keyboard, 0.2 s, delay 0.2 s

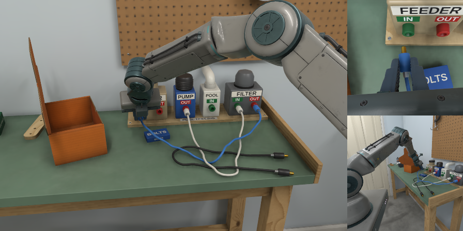R -109 440 849, -11 81 57, 98 -1 19, 16. Camera 1333, 0 46 89, 100 1 0

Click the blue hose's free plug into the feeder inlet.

> f4 w3 e1 x16
